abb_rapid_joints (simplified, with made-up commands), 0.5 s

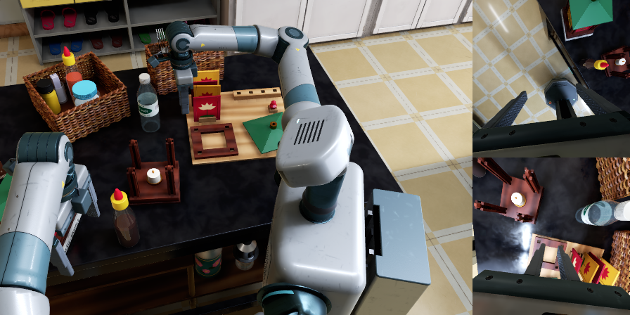R joints 87 83 -75 110 -86 101 4, 463 -538 196, 0 0 -100, 39 -92 -1, 32. L joints 120 28 -90 104 -61 97 -103, 514 95 378, 0 0 -100, 0 -100 0, 128. Torso joints 777. Base. Camera 152 528 1188, 8 -66 -75, -99 -17 4
T_ROB_R: MoveAbsJ [87.3,83.1,-75.3,110.4,-85.9,101.4,4.5], v10, fine, tool0;
T_ROB_R: g_MoveTo 31.7;
T_ROB_L: MoveAbsJ [120.2,28.5,-90.1,104.0,-60.7,97.1,-102.5], v10, fine, tool0;
T_ROB_L: g_MoveTo 128.0;
Set_torso [777.0];
Set_base [0.0,0.0,0.0];

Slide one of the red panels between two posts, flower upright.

T_ROB_R: MoveAbsJ [83.4,92.1,-75.2,99.8,-88.7,97.9,-11.7], v300, fine, tool0;
T_ROB_R: g_MoveTo 22.7;
T_ROB_L: MoveAbsJ [120.2,28.5,-90.1,103.9,-60.7,97.1,-102.6], v10, fine, tool0;
Set_base [0.0,0.1,0.0];
